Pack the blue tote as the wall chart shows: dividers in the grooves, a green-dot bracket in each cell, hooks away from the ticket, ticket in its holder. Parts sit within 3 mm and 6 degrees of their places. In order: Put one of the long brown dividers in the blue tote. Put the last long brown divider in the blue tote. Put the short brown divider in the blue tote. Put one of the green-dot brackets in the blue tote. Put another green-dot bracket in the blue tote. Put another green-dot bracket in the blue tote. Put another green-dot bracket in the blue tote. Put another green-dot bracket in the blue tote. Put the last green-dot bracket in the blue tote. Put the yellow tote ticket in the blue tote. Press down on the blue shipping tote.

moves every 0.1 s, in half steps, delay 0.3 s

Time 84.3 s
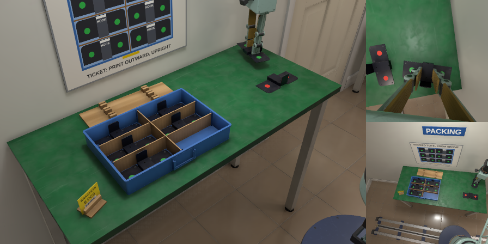C539 R571670584499600501465499594036e602482530

R456482399496458498500
R453488399496458501500
R455490397496458501500
R455492397496458501500
R455496397496458501500
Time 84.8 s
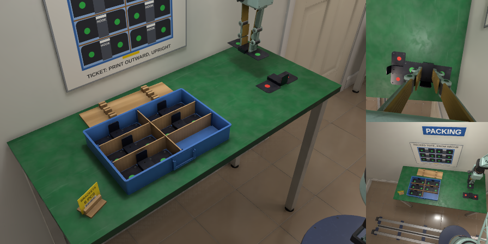C539 R560661560501600502436499577036e594472513

R453498399496458501500
R455498397496460501500
R455498397497458500500
R455500397497458500500
R453500399496458501500
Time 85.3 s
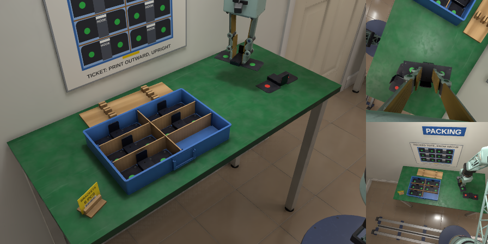C539 R548659534500600502412499547036e585468497

R453502396494458499500
R453502396496458501500
R452502397496458501500
R455502397496458501500
R455504397496458501500
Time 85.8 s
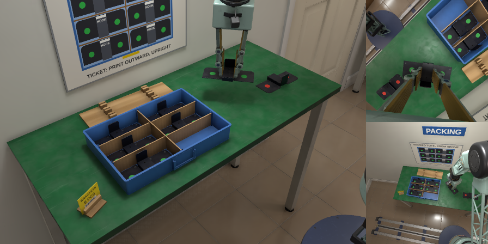C539 R536659508501600502401501512036e575466480

R455506397496458501500
R452506397496458501500
R452508397496458501500
R453510399496458501500
R456514402496460501500
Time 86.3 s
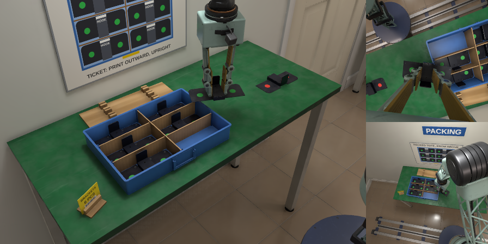C539 R523660482501600502403501474036e566467462

R462522412496466501500
R470526432496474501500
R481528461495484504500
R493528485
R499518498
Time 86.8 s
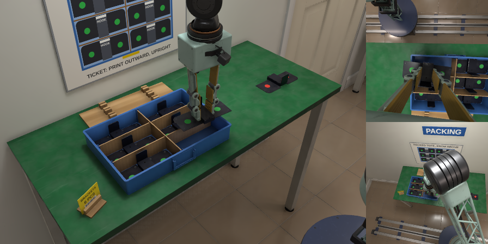C539 R512663458501600502418502443036e557471447

hold
hold
hold
R500516500
R500532500502498499500
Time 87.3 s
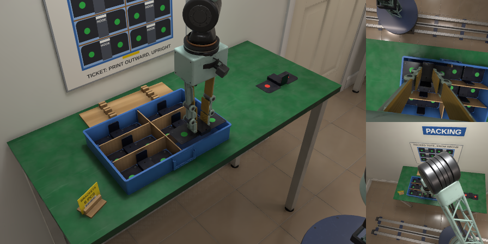C539 R511667455499600500420499440036e554473447

R498544501
R500544500500500500500
R500544500
R500544500
R500534500
